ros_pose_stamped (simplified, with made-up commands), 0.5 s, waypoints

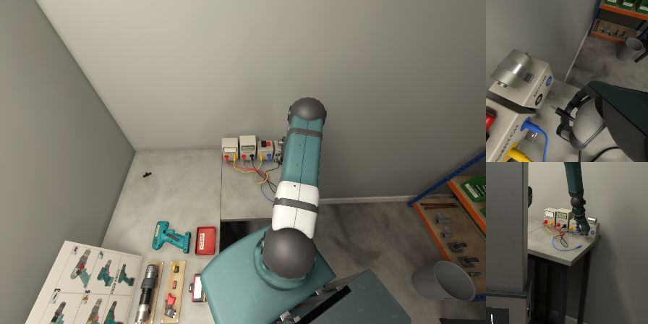R 508 -349 52, 61 27 -75, -38 -73 -57, 0, tips 18 36 106, 19 55 108, 6 45 62. Base. Camera 6 137 950, 53 -28 -80, -47 -88 0
pose: {position: {x: 0.5079, y: -0.3492, z: 0.0517}, orientation: {x: -0.891, y: 0.281, z: -0.268, w: 0.234}}
gripper: {position: 0.0000}
thumb: {thumb_x: 0.0182, thumb_y: 0.0355, thumb_z: 0.1060}
index: {index_x: 0.0186, index_y: 0.0552, index_z: 0.1082}
middle: {middle_x: 0.0064, middle_y: 0.0454, middle_z: 0.0623}
base: {forward: 0.0000, left: 0.0000, turn_left: 0.000}

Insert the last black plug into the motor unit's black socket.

pose: {position: {x: 0.5091, y: -0.3543, z: 0.0335}, orientation: {x: -0.890, y: 0.285, z: -0.269, w: 0.233}}
gripper: {position: 0.0005}
thumb: {thumb_x: 0.0187, thumb_y: 0.0485, thumb_z: 0.0985}
index: {index_x: 0.0211, index_y: 0.0422, index_z: 0.0997}
middle: {middle_x: 0.0064, middle_y: 0.0448, middle_z: 0.0617}
